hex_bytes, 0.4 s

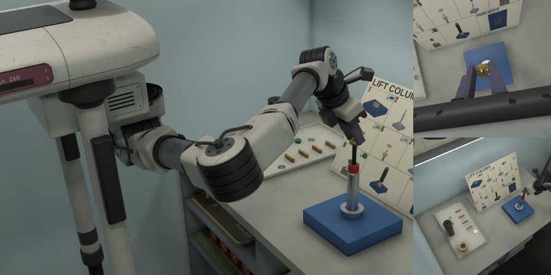R 295 564 1121, 42 88 20, 43 0 -90, 23. Base. Camera 819, -4 43 90, 100 8 0

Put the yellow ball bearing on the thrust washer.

7FD801805800800800A78800800800
